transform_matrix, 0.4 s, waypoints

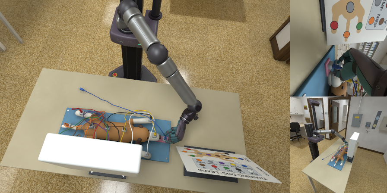R 661 307 59, 24 -77 -59, 96 25 7, 12, tips 14 28 124, 15 67 125, 7 44 67, -10 42 59, -21 39 53. Base. Camera 920 159 1079, -44 0 -90, -12 99 5
matrix: -0.097 0.965 0.245 0.661 0.582 0.254 -0.772 0.307 -0.807 0.068 -0.586 0.059; gripper: 0.012; thumb: 0.014 0.028 0.124; index: 0.015 0.067 0.125; middle: 0.007 0.044 0.067; ring: -0.010 0.042 0.059; little: -0.021 0.039 0.053
base: 0.000 0.000 0.000

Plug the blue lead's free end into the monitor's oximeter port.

matrix: -0.097 0.965 0.245 0.655 0.582 0.255 -0.772 0.328 -0.807 0.067 -0.586 0.069; thumb: 0.015 0.028 0.124; index: 0.015 0.066 0.125; middle: 0.006 0.043 0.073; ring: -0.010 0.041 0.065; little: -0.021 0.039 0.057
